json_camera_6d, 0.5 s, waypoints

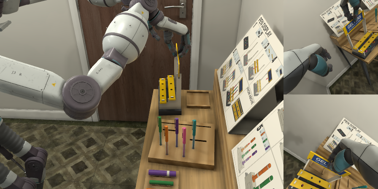R 153 -177 1182, 14 82 55, 99 -8 -14, 0, tips 22 46 153, 29 65 155, 6 67 155. L 81 -292 1461, 18 84 51, -91 -6 41, 32, tips 23 -65 146, 30 -117 155, 6 -118 155. Base. Camera 769, -6 -83 -56
{"right": {"position": [0.153, -0.177, 1.182], "rotation": [0.069, -0.564, 0.823, 0.988, -0.077, -0.136], "gripper": 0.000, "thumb": [0.022, 0.046, 0.153], "index": [0.029, 0.065, 0.155], "middle": [0.006, 0.067, 0.155]}, "left": {"position": [0.081, -0.292, 1.461], "rotation": [-0.378, 0.536, -0.755, -0.909, -0.059, 0.414], "gripper": 0.032, "thumb": [0.023, -0.065, 0.146], "index": [0.030, -0.117, 0.155], "middle": [0.006, -0.118, 0.155]}, "base": [0.000, 0.000, 0.000]}

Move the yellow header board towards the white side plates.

{"right": {"position": [0.153, -0.170, 1.186], "rotation": [0.068, -0.564, 0.823, 0.988, -0.076, -0.134], "gripper": 0.000, "thumb": [0.024, 0.060, 0.149], "index": [0.029, 0.056, 0.152], "middle": [0.006, 0.062, 0.152]}, "left": {"position": [0.081, -0.293, 1.461], "rotation": [-0.378, 0.536, -0.755, -0.909, -0.059, 0.413], "gripper": 0.033, "thumb": [0.023, -0.064, 0.147], "index": [0.030, -0.117, 0.155], "middle": [0.006, -0.118, 0.155]}, "base": [0.000, 0.000, 0.000]}
